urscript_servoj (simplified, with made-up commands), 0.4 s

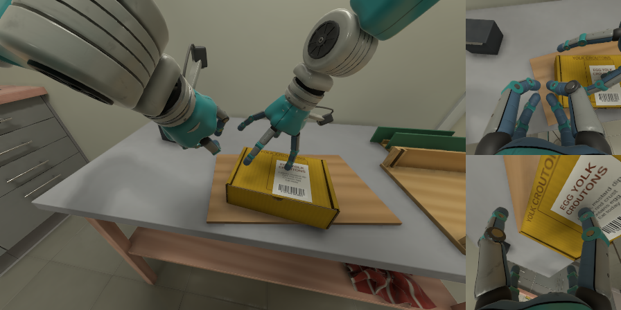R joints 112 11 -133 80 -21 15 58, 484 48 123, 13 39 -91, -94 33 1, 126, tips 0 -73 123, 73 0 123, 0 73 123, -73 0 123. L joints 62 46 -81 136 22 -97 -125, 409 150 170, 70 0 -71, 50 -72 49, 18, tips 0 16 123, 15 0 123, 0 -16 123, -16 0 123. Torso joints 511. Base. Head 17 35. Camera 161 26 321, 78 24 -58, 30 -96 0
right: servoj([1.9625, 0.1876, -2.3245, 1.4041, -0.3750, 0.2657, 1.0184])
right: rq_move(0)
right: set_thumb([0.000, -0.073, 0.123])
right: set_index([0.073, 0.000, 0.123])
right: set_middle([0.000, 0.073, 0.123])
right: set_ring([-0.073, 0.000, 0.123])
left: servoj([1.0878, 0.7971, -1.4114, 2.3765, 0.3771, -1.6948, -2.1760])
left: rq_move(218)
left: set_thumb([0.000, 0.016, 0.123])
left: set_index([0.015, 0.000, 0.123])
left: set_middle([0.000, -0.016, 0.123])
left: set_ring([-0.016, 0.000, 0.123])
set_torso([0.511])
set_base([0.000, 0.000, 0.0000])
set_head([0.3000, 0.6191])

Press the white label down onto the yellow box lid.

right: servoj([1.9689, 0.1670, -2.3480, 1.4649, -0.3702, 0.1902, 1.0366])
right: set_thumb([0.000, -0.074, 0.123])
left: servoj([1.0876, 0.7967, -1.4119, 2.3744, 0.3769, -1.6935, -2.1761])
left: set_thumb([0.000, 0.015, 0.123])
